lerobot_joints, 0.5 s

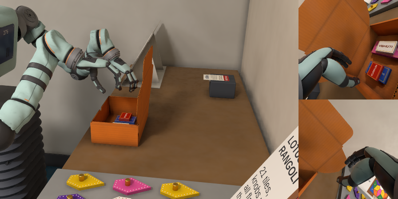R joints 51 35 -25 129 52 -123 90, 539 -141 213, 42 0 -91, 91 0 42, 35, tips 13 15 104, 18 63 105, 4 63 105. L joints 47 22 -21 114 62 -115 59, 539 86 126, 12 -1 -99, -91 40 -11, 38, tips 13 -14 105, 18 -64 105, 3 -65 105. Torso joints 194. Base. Camera 772 -1045 556, -12 92 -38, 99 13 2
{"right_j1.pos": 50.9, "right_j2.pos": 34.9, "right_j3.pos": -24.8, "right_j4.pos": 129.3, "right_j5.pos": 52.1, "right_j6.pos": -122.5, "right_j7.pos": 90.3, "right_grip.pos": 44, "right_thumb_x.pos": 13.0, "right_thumb_y.pos": 15.4, "right_thumb_z.pos": 104.4, "right_index_x.pos": 17.7, "right_index_y.pos": 63.1, "right_index_z.pos": 105.3, "right_middle_x.pos": 3.6, "right_middle_y.pos": 63.4, "right_middle_z.pos": 105.4, "left_j1.pos": 47.3, "left_j2.pos": 22.5, "left_j3.pos": -20.7, "left_j4.pos": 114.3, "left_j5.pos": 61.7, "left_j6.pos": -114.6, "left_j7.pos": 58.8, "left_grip.pos": 47, "left_thumb_x.pos": 12.7, "left_thumb_y.pos": -13.9, "left_thumb_z.pos": 104.7, "left_index_x.pos": 17.8, "left_index_y.pos": -64.5, "left_index_z.pos": 105.3, "left_middle_x.pos": 3.3, "left_middle_y.pos": -64.9, "left_middle_z.pos": 105.1, "t1.pos": 194.4, "forward.pos": 0.0, "left.pos": 0.0, "turn_left.pos": 0.0}

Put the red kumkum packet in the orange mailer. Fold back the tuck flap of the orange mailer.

{"right_j1.pos": 68.8, "right_j2.pos": 20.8, "right_j3.pos": -23.7, "right_j4.pos": 113.7, "right_j5.pos": 61.1, "right_j6.pos": -138.4, "right_j7.pos": 95.7, "right_grip.pos": 36, "right_thumb_x.pos": 13.0, "right_thumb_y.pos": 20.8, "right_thumb_z.pos": 104.4, "right_index_x.pos": 17.7, "right_index_y.pos": 60.0, "right_index_z.pos": 105.3, "right_middle_x.pos": 3.6, "right_middle_y.pos": 61.2, "right_middle_z.pos": 105.4, "left_j1.pos": 46.8, "left_j2.pos": 29.4, "left_j3.pos": -19.0, "left_j4.pos": 115.0, "left_j5.pos": 72.4, "left_j6.pos": -106.4, "left_j7.pos": 34.8, "left_grip.pos": 46, "left_thumb_x.pos": 12.7, "left_thumb_y.pos": -14.4, "left_thumb_z.pos": 104.6, "left_index_x.pos": 17.8, "left_index_y.pos": -64.2, "left_index_z.pos": 105.3, "left_middle_x.pos": 3.1, "left_middle_y.pos": -64.1, "left_middle_z.pos": 105.1, "t1.pos": 194.4, "forward.pos": 0.1, "left.pos": 0.0, "turn_left.pos": 0.0}
